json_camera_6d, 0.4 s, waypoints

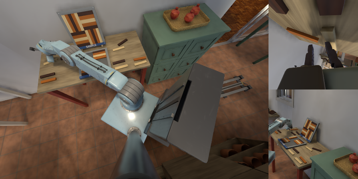R -759 -308 808, -60 -1 80, 15 98 12, 30. Camera 685, 0 -37 -93
{"arm": {"position": [-0.759, -0.308, 0.808], "rotation": [0.787, -0.198, 0.585, 0.154, 0.980, 0.124], "gripper": 0.030}}

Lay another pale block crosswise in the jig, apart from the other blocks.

{"arm": {"position": [-0.746, -0.297, 0.810], "rotation": [0.822, -0.197, 0.534, 0.190, 0.979, 0.069], "gripper": 0.030}}
